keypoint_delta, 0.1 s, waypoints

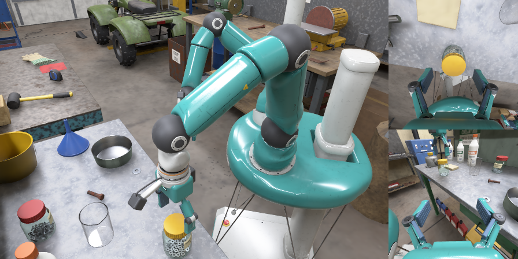R -57 568 783, -14 21 -97, -99 0 14, 96. L -42 531 423, 0 100 0, -66 0 75, 85. Camera 657, 0 56 83, 100 0 0

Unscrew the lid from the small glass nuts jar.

R500500500 L500527502506500489492499506
